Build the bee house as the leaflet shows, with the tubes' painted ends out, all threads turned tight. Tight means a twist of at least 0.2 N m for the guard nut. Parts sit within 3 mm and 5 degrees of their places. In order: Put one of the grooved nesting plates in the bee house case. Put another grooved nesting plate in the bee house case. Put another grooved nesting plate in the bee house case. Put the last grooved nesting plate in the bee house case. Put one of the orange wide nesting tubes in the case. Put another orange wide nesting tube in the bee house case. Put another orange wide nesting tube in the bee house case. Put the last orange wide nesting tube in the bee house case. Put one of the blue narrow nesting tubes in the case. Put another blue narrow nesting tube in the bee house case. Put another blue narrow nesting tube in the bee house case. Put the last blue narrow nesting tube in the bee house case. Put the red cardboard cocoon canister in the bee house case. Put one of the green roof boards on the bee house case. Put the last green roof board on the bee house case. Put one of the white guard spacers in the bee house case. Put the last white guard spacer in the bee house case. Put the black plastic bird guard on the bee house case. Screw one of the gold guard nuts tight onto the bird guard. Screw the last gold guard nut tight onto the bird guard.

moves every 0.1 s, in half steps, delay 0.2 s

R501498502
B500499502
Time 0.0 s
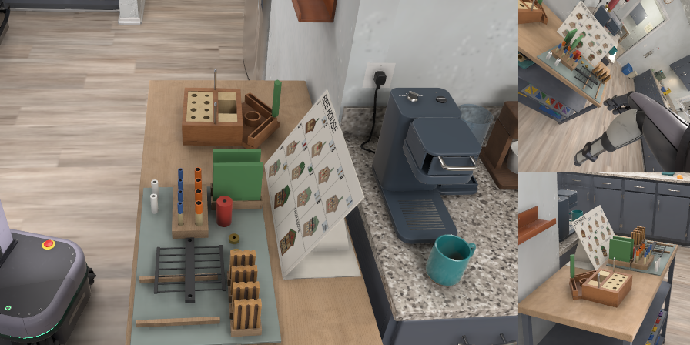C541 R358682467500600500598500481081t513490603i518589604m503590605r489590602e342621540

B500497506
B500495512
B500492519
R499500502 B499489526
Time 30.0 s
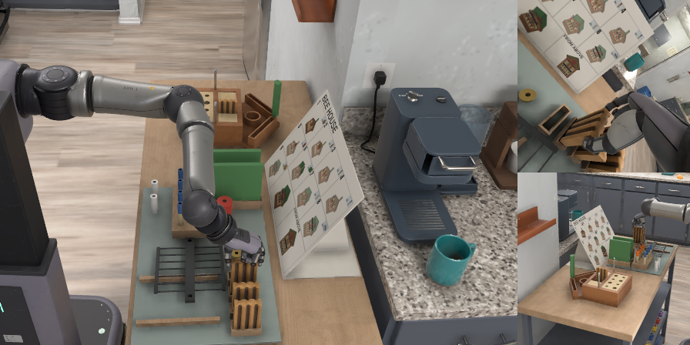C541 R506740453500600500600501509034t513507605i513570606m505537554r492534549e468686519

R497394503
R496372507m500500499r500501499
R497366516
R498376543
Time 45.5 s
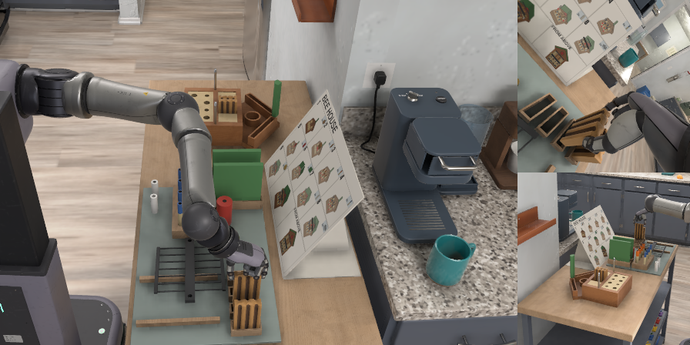C541 R507737442500600500600500509033t513508605i513571606m505537554r492534549e466682508

R498368514
R501376538r500501500
R507394569500500500500
R512428600
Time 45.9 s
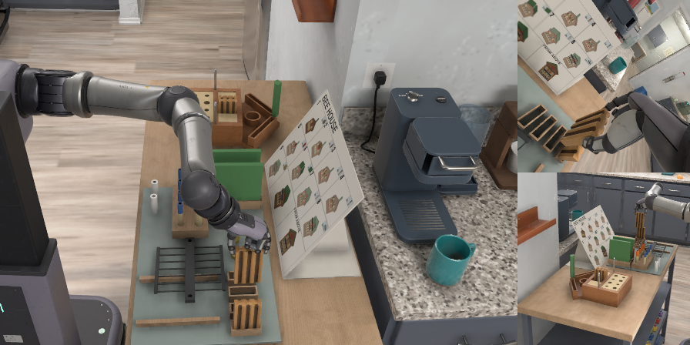C541 R507716443500600500600500508034t513508605i513571606m505538553r492535547e466680509

R514458621
R514484634500502500500
R516496636
R515504638
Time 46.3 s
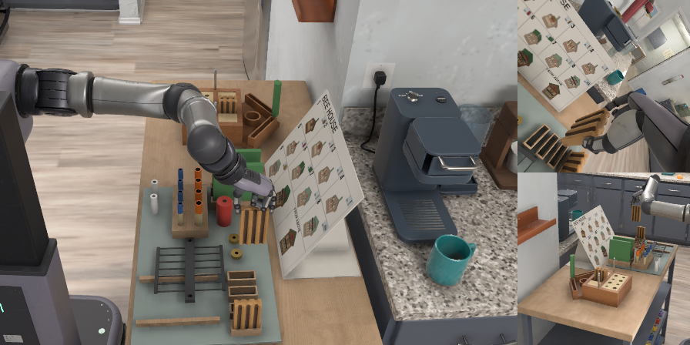C541 R510704460500600499600500508034t513508605i513571606m505538553r492536547e468684520

R515504638e478556594
R515504638e474532601
R513502638e467512609
R511502639500500500500e460498613
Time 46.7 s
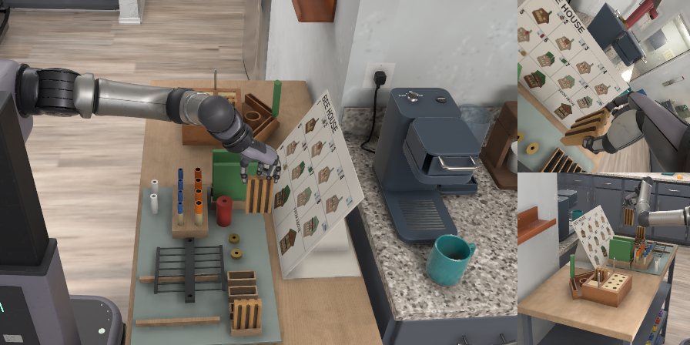C541 R513705486500600499600500507034t513508605i513571606m505538553r492536547e465698540

R509502638e451488617
R505500637e445488609
R501500638
R497500637
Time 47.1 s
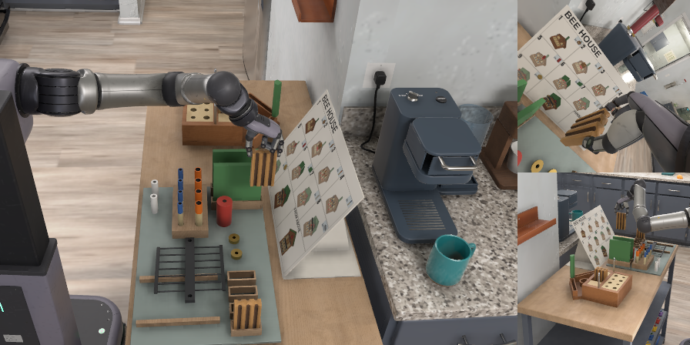C541 R515705507500600499600500507034t513508605i513571606m505538553r492536547e459698555

R493502636e436524568
R489502636500502500500e431528563
R485504635e432528555
R480504636e428524552
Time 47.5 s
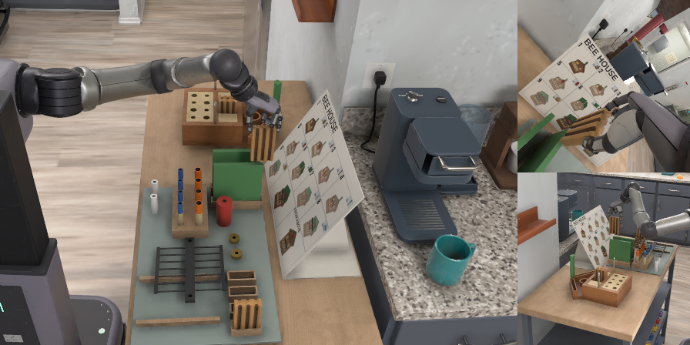C541 R515706531500600499600500507034t513508605i513571606m505538553r492536547e448699571

R476502635e430518546
R473502634e432518540
R469502631e433516534
R465502631e435514531
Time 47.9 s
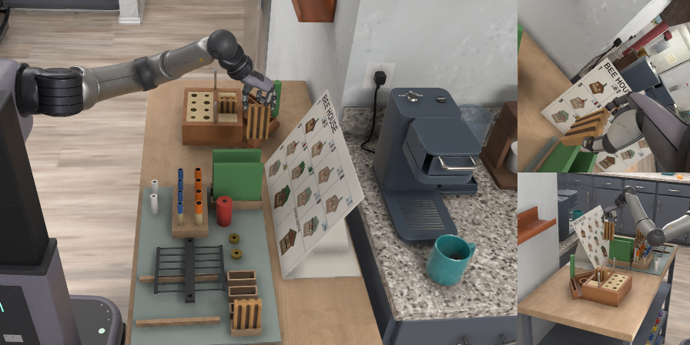C541 R512707555500600499600500506034t513508605i513571606m505538553r492536547e436704580

R461502630500502500500e436510527
R457502629e439508523
R455502629e444504519
R455502629e449500516
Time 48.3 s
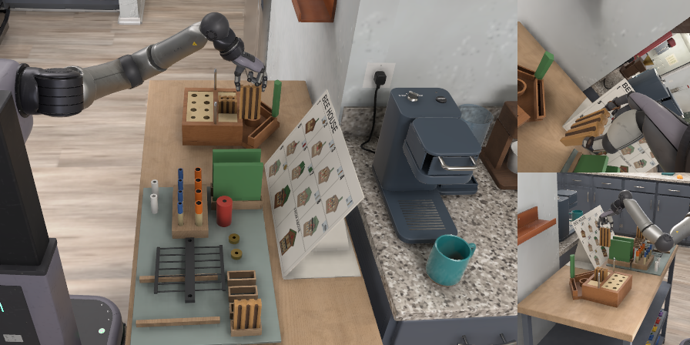C541 R506707578500600498600500505034t513508605i513571606m505538553r492536547e425706585

R457502629e456496514
R458502627t502518498r500501499
R456506627e459472519
R458522621
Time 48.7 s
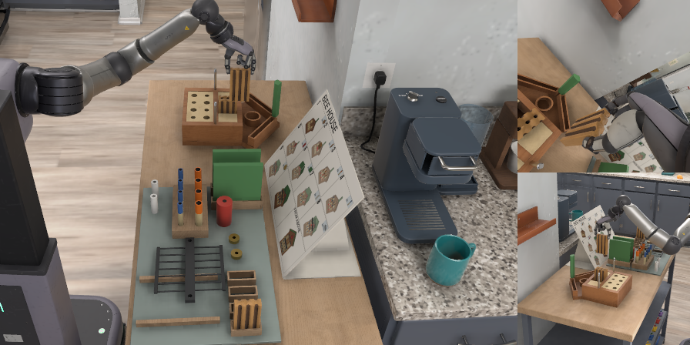C541 R499708600500600498600500505034t513508605i513571606m505538553r492536547e415706589

R461542609501500498500
R472572579
R482592545500502500500e482540490
R490588518e489544486
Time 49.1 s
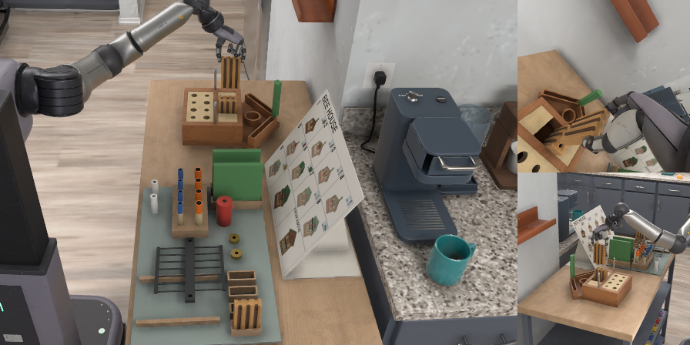C541 R492713621500600498600500505034t514508605i513571606m505538553r492536546e409703591

R497566503
R498534499
R497514497
hold
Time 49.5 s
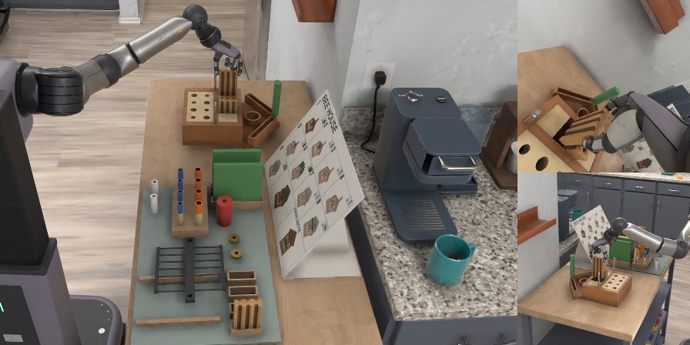C541 R491727625500600498600500504034t514508605i513571606m505538553r492536546e406709589

hold
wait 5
R499498496
hold
R497498495
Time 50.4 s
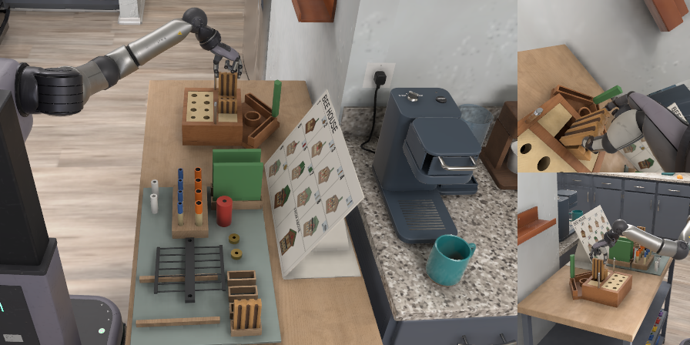C541 R491728625500600498600500504034t514508605i513571606m505538553r492536546e406710589

hold
hold
hold
hold
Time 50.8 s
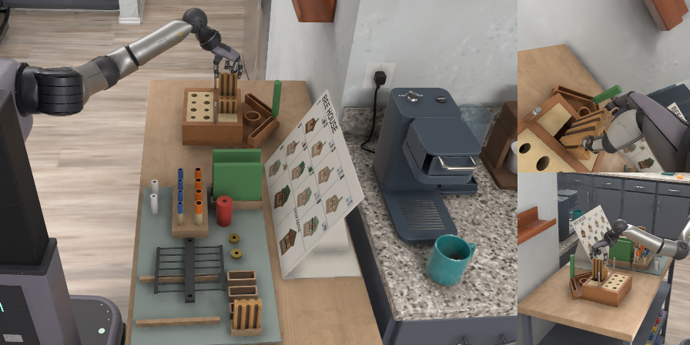C541 R491728625500600498600500504034t514508605i513571606m505538553r492536546e405711589

R499498498500498500500
R499502496500494500500
R499506496
R499510498
R499510498t500518498
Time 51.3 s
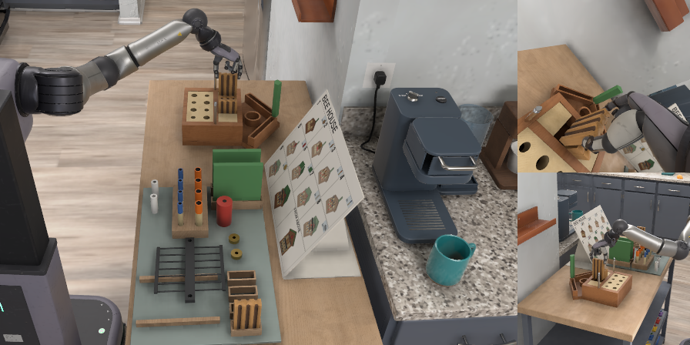C541 R491729624500600498600500506034t514508605i513571606m505538553r492536546e405711589

R496510499
R497506497
hold
hold
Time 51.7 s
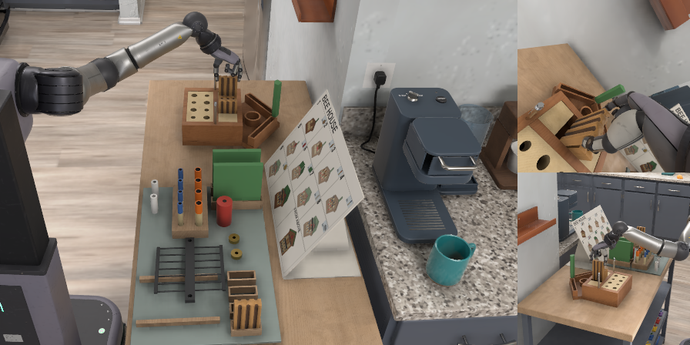C541 R491731624500600498600500507034t513508605i513571606m505538553r492536546e405712589

R498498499
hold
R498500499
R499514498
R499532498e498522491
R499546498e500528487
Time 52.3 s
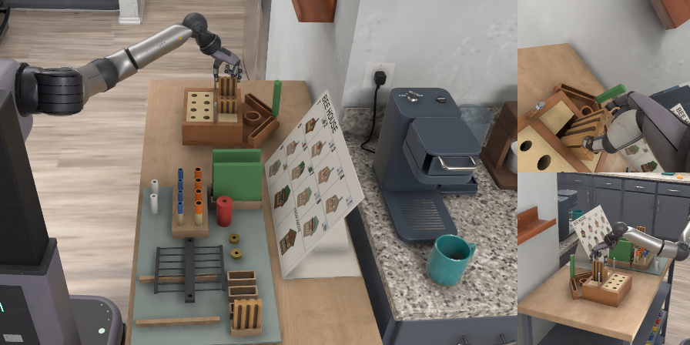C541 R491732624500600498600500507034t513508605i513571606m505538553r492536546e405712588

R497548497498500499500
R498542493494502498500
R498536493492502500500t501514498i501485498
R498528493492502500500t500506500i500494500
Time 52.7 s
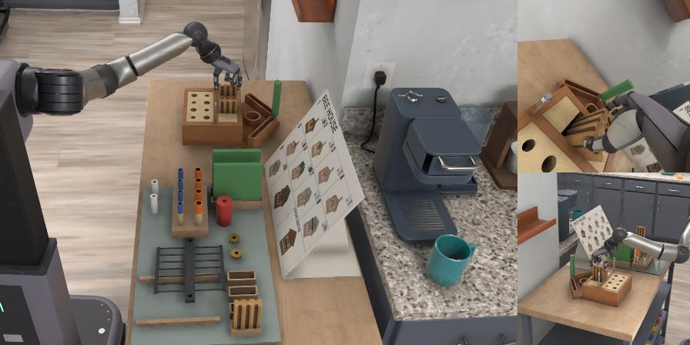C541 R491739624500600497600500507034t513508605i513571606m505538553r492536546e405716587

R499522496t500499500i500501500
R499514498t500498500i500502500
Rt500497500i500503500
Rt500496500i500504500
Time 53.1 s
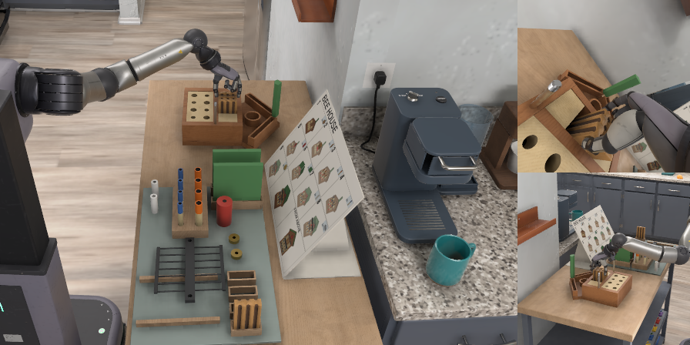C541 R491745623500600493600500505036t513506605i513572606m505538553r492536546e404718586

Rt500494500i500506500m500499504r500498504
Ri500504500m500500505r500499504
R499496498t500497500m500500506r500499504
R499484498i500501500m500500505r500499505
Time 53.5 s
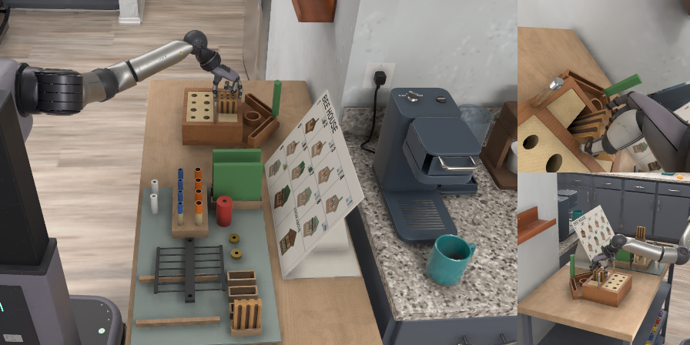C541 R491745623500600493600500506043t513501605i513577606m505537555r492535548e404718586

R497470497m500499504e503494503
R493446494m500499503r500499504e502486509
R488428486m500500502e495480511
R475420465e478482510
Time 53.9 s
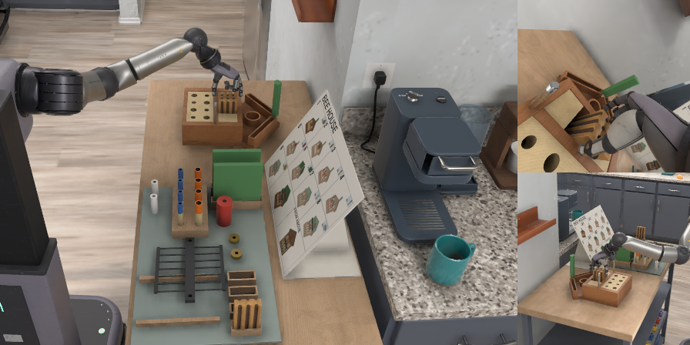C541 R491741623500600493600500505046t513499605i513579606m505536561r492534554e405717586

R460426444e463492506
R451440433e454502501
R450452431e454506499
R458466444e465506498
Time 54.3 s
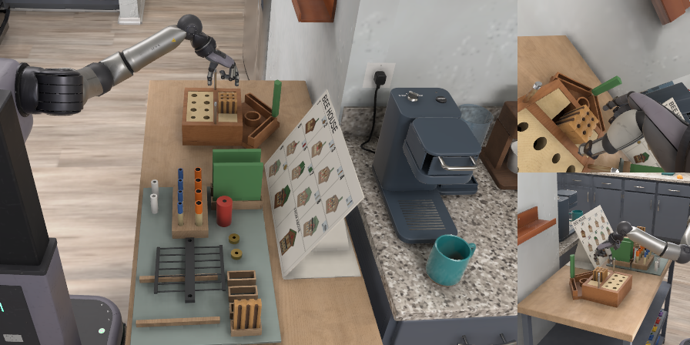C541 R486730617500600493600500506046t513499605i513579606m505537562r492534555e401715587

R470478460
R484488476
hold
hold
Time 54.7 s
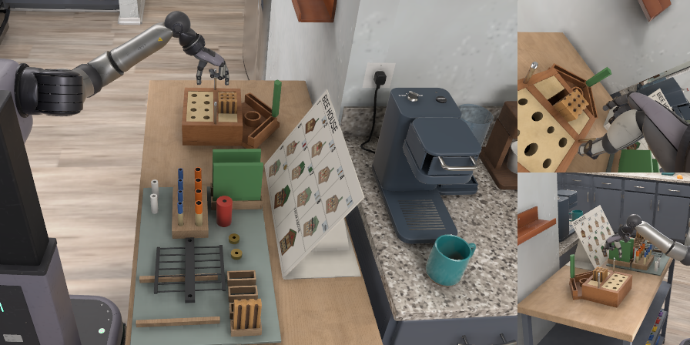C541 R480724608500600493600500506046t513499605i513579606m505537562r492534555e394716587

R496498499
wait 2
Re489482507
Re476458516
R498496499e467440521
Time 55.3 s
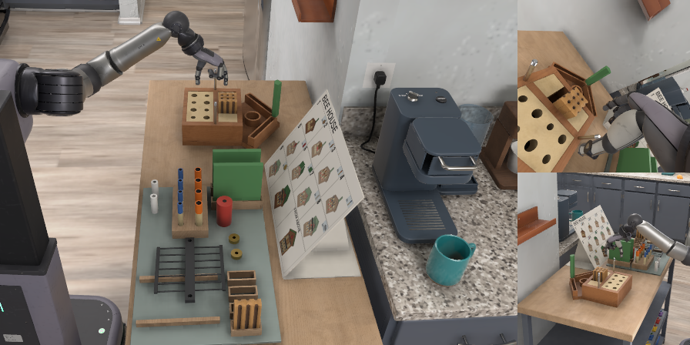C541 R479724607500600493600500505046t513499605i513579606m505537562r492534555e393715587

Re465432521
Re472440517
hold
hold
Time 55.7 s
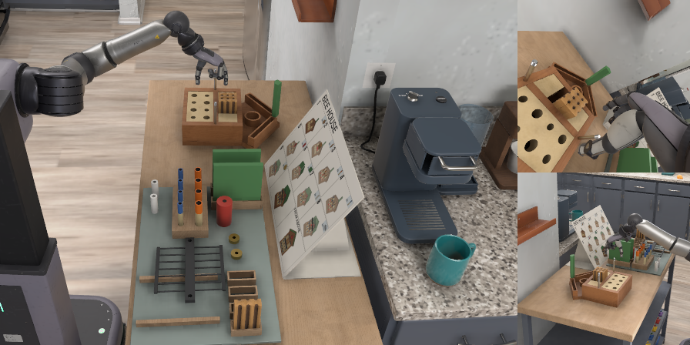C541 R479724607500600493600500505046t513499605i513579606m505537562r492534555e389707590

hold
hold
R504500480
R510500459
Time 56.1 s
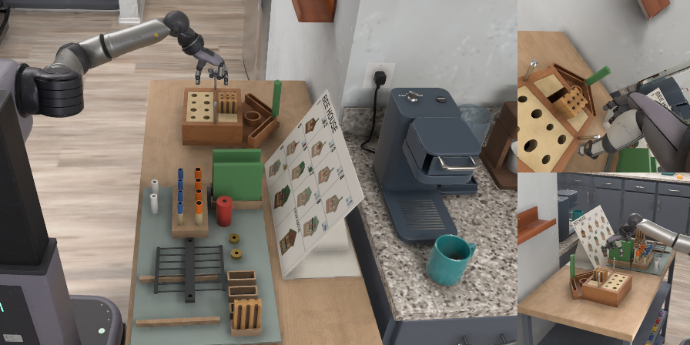C541 R480724607500600493600500506046t513499605i513579606m505537562r492534555e387703591

R524500426
R532498399e529502502
R540498378502500501500e541504504
R541500370502498501500e551506503
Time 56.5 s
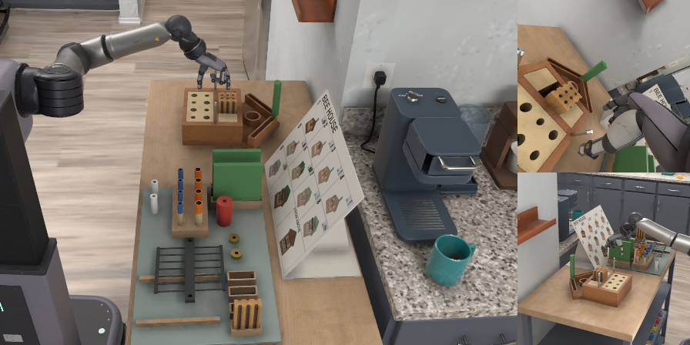C541 R482724600500600493600500506046t513499605i513579606m505537562r492534555e388703591

R542500366e564502502
R540500366e575498500
R538500365501500498500e583498495
R538500365502500499500e590498491
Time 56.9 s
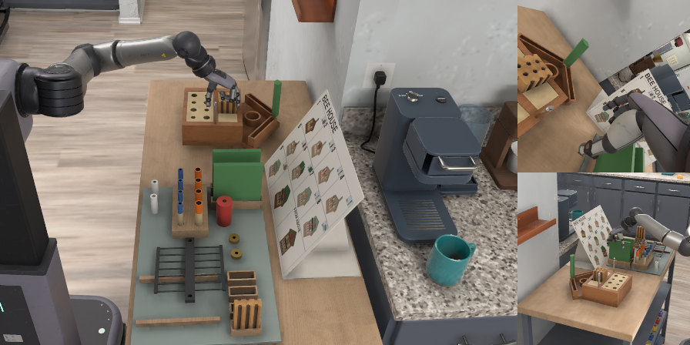C541 R491725574500600494600501507046t513499605i513579606m505537562r492534555e399703592

R536500365e601494484
R536500365e607492476
R534500364502498501500e612490467
R532500364e616488455
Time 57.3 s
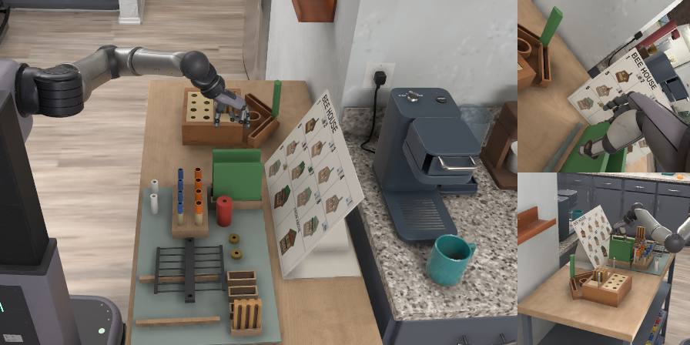C541 R497725554500600495600500507046t513499605i513579606m505537562r492534555e412703591

R530500363e614488446
R529500362e611486437
R526500364e608484424
R524500363502500499500e602482416
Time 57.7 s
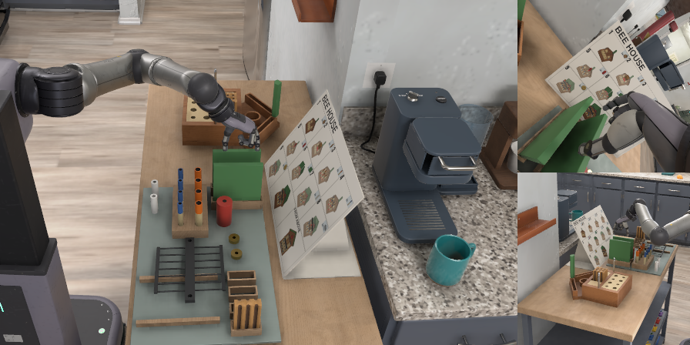C541 R503725531500600496600500508046t513499605i513579606m505537562r492534555e431700584

R522500363e594484407
R518500361
R514500362
R510500361
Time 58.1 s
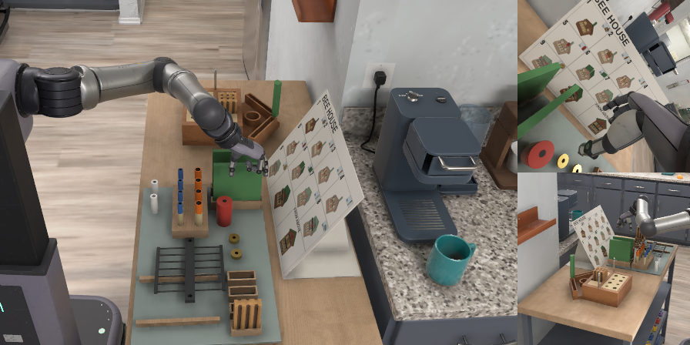C541 R507726507500600497600500508046t513499605i513579606m505537562r492534555e450698570

R506500362500500500500
R502500361
R497500362
R495500363501500498500
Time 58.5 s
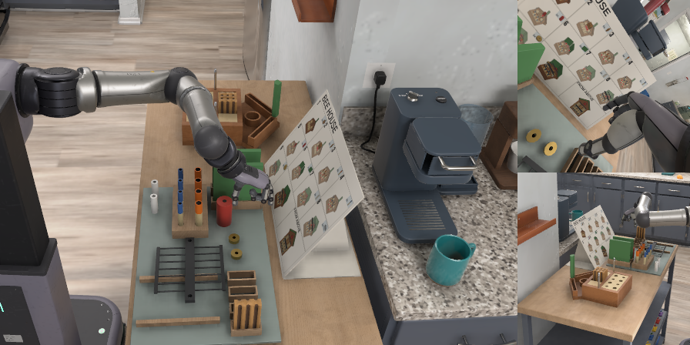C541 R510726482500600498600500508046t513499605i513579606m505537562r492534555e462693551

R491500362
R491500362502498499500
R491502362
R492508366
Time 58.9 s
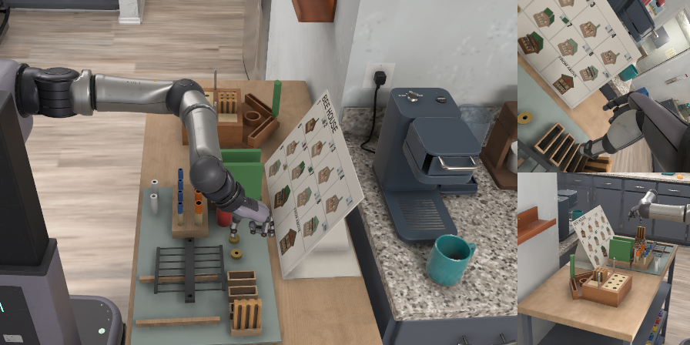C541 R509727458500600498600500508046t513499605i513579606m505537562r492534555e468687528

R493532385
R494556408
R496566444500500500500
R497556474
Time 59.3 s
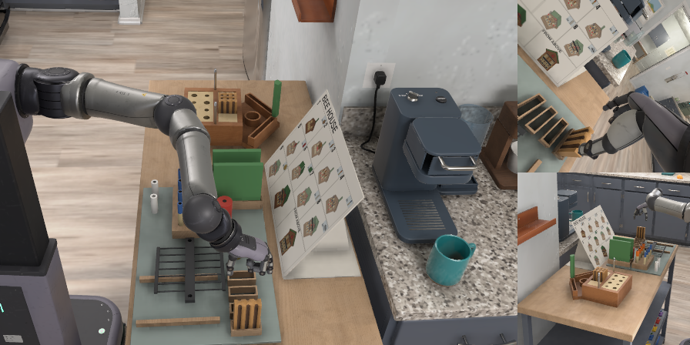C541 R508730435500600500600500509046t513499605i513579606m505537562r492534555e465682504

R498534493
R498516501
hold
hold
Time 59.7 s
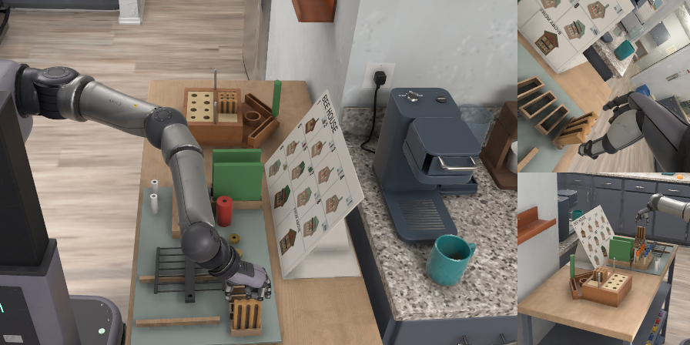C541 R508739430500600500600500509046t513499605i513579606m505537562r492534555e461683494

hold
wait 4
R498498506
hold
hold
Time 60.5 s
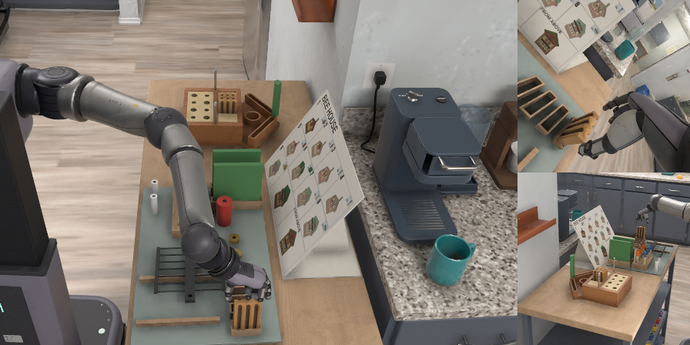C541 R508740430500600500600500509046t513499605i513579606m505537562r492534555e461684494

R499498504
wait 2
R497512503501500498500
R497526503t500503500i500497500
R498538501t500504500i500496500
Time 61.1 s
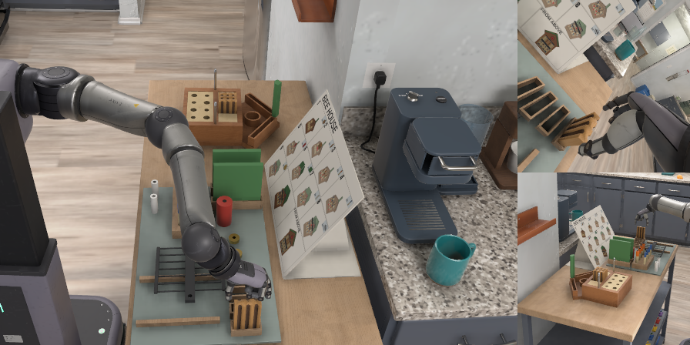C541 R508740430500600500600500509046t513499605i513579606m505537562r492534555e461684495

R498536501
R499526502t500503500i500496500
Rt500503500i500496500
Rt500503500i500496500
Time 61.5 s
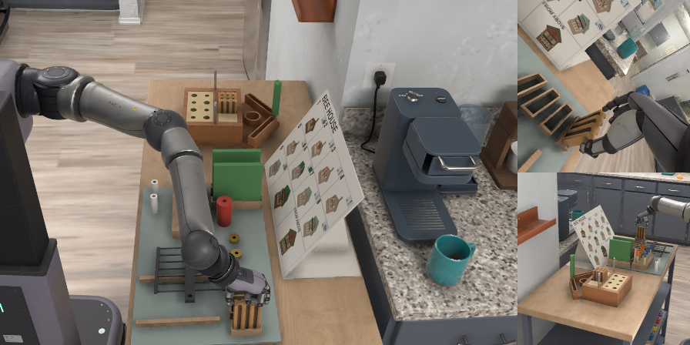C541 R508745430500600500600500509041t513503605i513576606m505537562r492534555e461685493

Rt500503500i500496500
Rt500503500i500496500
R498496501t500501500i500498500
R498484501t500508500i501492500m500500498r500500499
R497470503t500515499i501485499m500500497r500500497
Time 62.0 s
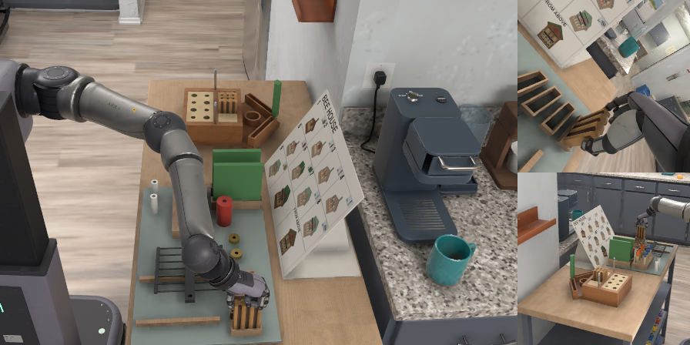C541 R508747430500600500600500509036t513505605i513571606m505537562r492534555e461686493

R497462503t500517499i501483498
R497462503t501518498i501482497m500500497
R497474503t501518498m500500497r500500498
Rr500500498
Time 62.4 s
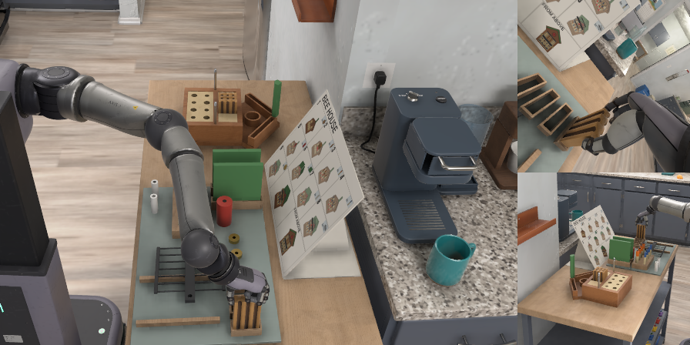C541 R508743431500600500600500509034t512506605i513570606m505537559r492534553e461685494

Rm500500497r500500498
R499496502
Rm500500498r500500498
Rm500500498
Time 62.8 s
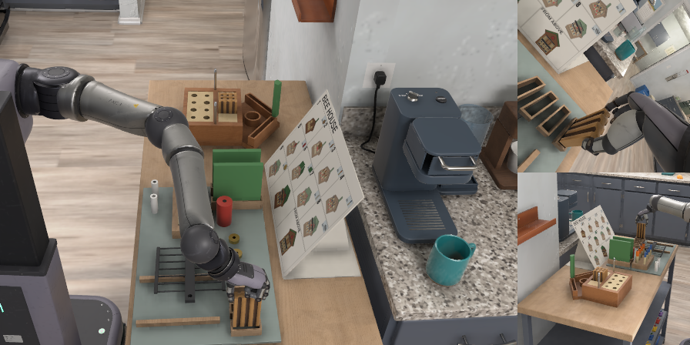C541 R508741431500600500600500509034t513507605i513569605m505537556r492534550e461684495

R498494501
R498480501m500501498r500501498
R498458501
R497424503
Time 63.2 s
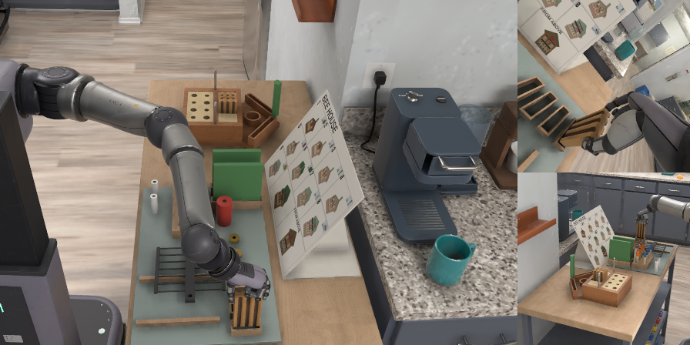C541 R508740430500600500600500509034t513507605i513569605m505537554r492534548e461683494

R497396503
R496376507r500501500
R497368516
R496376541
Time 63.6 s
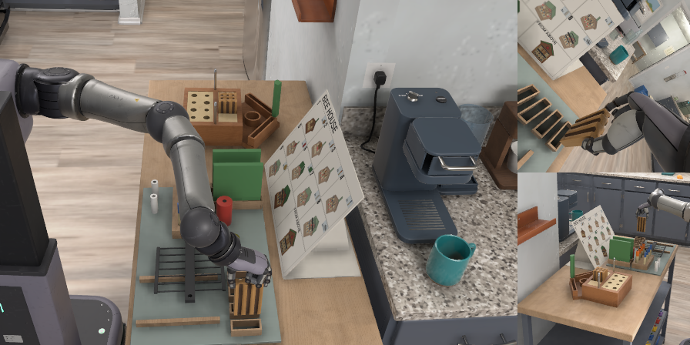C541 R508727430500600500600500509035t513507605i513569605m505538553r492535547e462681496

R496394570500502500500
R497428601
R497458622
R495484634
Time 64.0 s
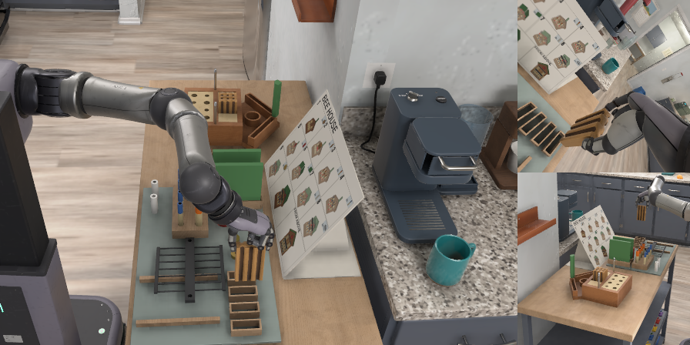C541 R508707438501600500600499508035t513507605i512569605m505538553r492536547e463676501

R494498638
R494502640e503562616
R496504641e492560612
R496504641e483556607
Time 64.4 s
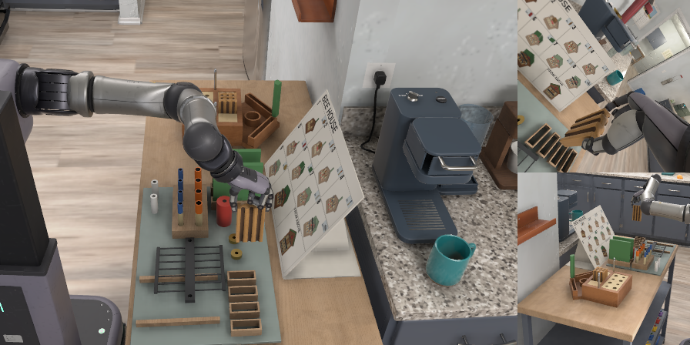C541 R508704460501600499600499508035t513507605i512569605m505538553r492536547e468684520

R496504641e474546609
R494504640e465526617
R494504640e453506628
R492502639500502500500e442486631
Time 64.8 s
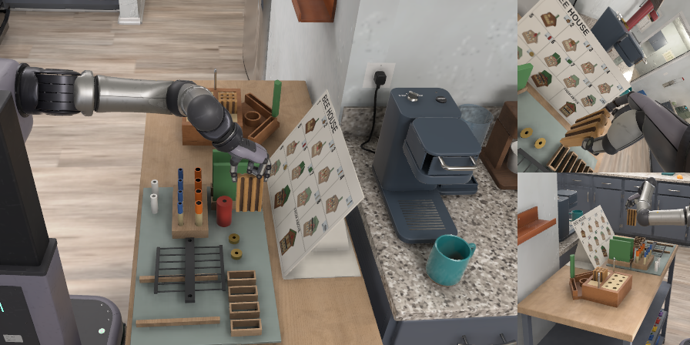C541 R507705484501600499600500508035t513507605i512569605m505538553r492536547e465694540

R492500638e434476624
R490498637e427488612
R489498636e421504597
R487502636e417520584
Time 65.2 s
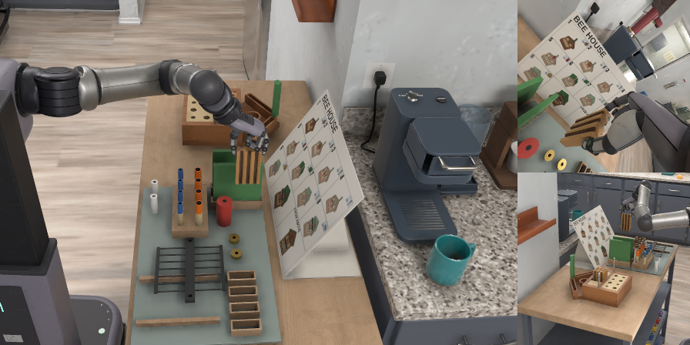C541 R506706508501600499600500507035t513507605i512569605m505538553r492536547e456694562

R486504638e414528572
R486504638e415530560
R485502635e416530552
R483502635e418526542
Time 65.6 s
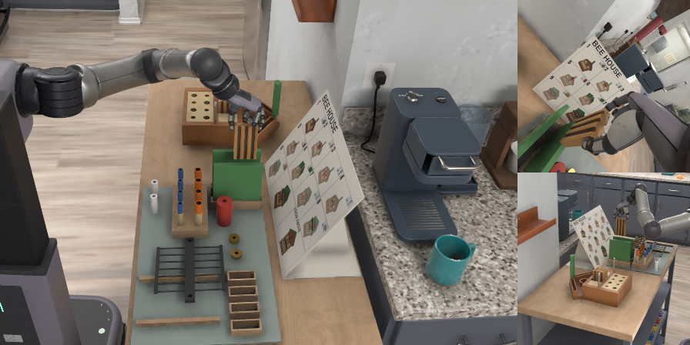C541 R504706532501600499600499507035t513507605i512569605m505538553r492536547e442696578

R481502634e418522538
R480504636e422520531
R480502636e428516524
R479502634e436512518
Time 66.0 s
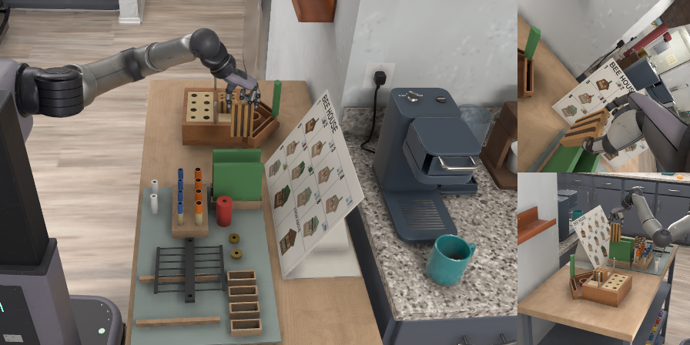C541 R502707556500600499600500507035t513507605i512569605m505538553r492536547e427701586

R479502634e439510515
R477502633502502499500e448506512
R476502635e455502510
R475502634e464496508
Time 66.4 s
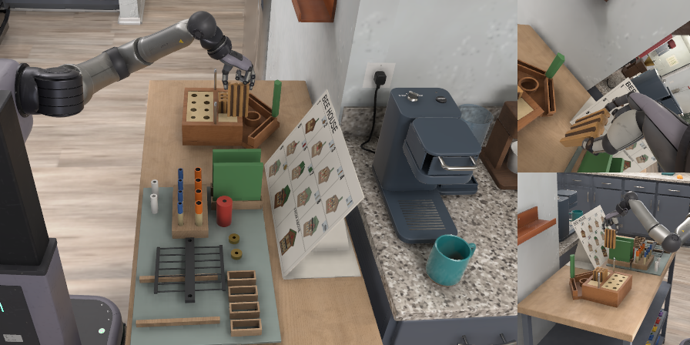C541 R499708579500600499600500507035t513507605i512569605m505538553r492536547e415703590

R477502633500500500500e473492507
R475502632e483484507
R477506633e492484506
R477520627e495490503
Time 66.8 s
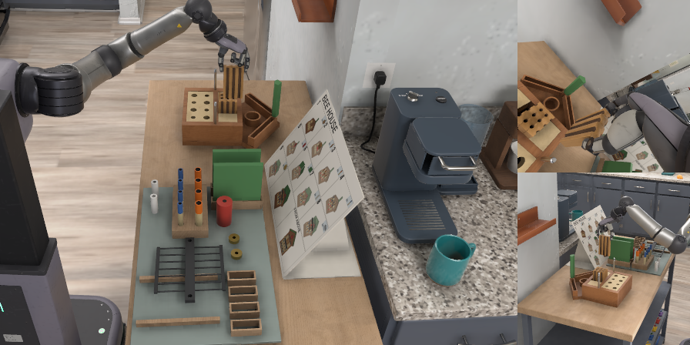C541 R495708603500600499600500506035t513507605i512569605m505538553r492536547e408703591

R479542613
R484572581
R490592547e495540490
R495588517
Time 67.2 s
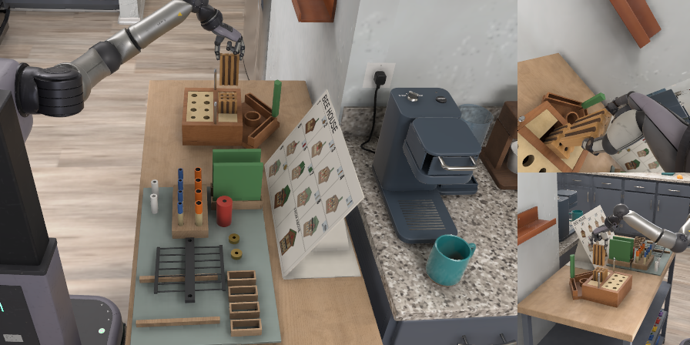C541 R491713625500600499600500506035t513507605i512569605m505538553r492536547e407701592

R499566504
R498536499501502498500
hold
hold
